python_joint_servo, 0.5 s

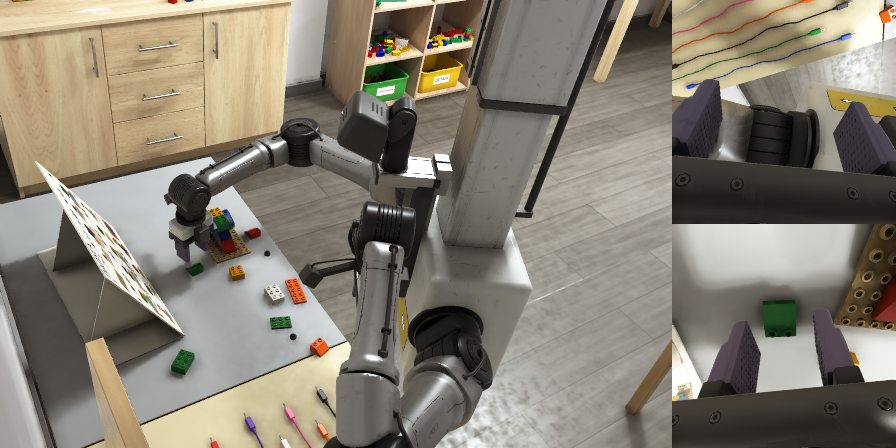R joints 77 50 -85 95 81 -86 86, 549 -290 60, -1 0 -100, -65 -76 1, 46. L joints 128 54 -63 136 149 -108 98, 200 222 427, 1 1 -100, 1 -100 -1, 94. Torso joints 200. Base. Camera 351 903 1182, -9 -76 -64, -99 2 11
right.servo_j([1.341, 0.864, -1.478, 1.657, 1.419, -1.509, 1.504])
right.gripper.move(0.046)
left.servo_j([2.229, 0.946, -1.104, 2.371, 2.607, -1.887, 1.710])
left.gripper.move(0.094)
torso.move(0.200)
base.move(0.000, 0.000, 0.000)

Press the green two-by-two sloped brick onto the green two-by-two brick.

right.servo_j([1.314, 0.851, -1.474, 1.650, 1.394, -1.487, 1.655])
left.servo_j([2.229, 0.946, -1.103, 2.372, 2.606, -1.887, 1.710])
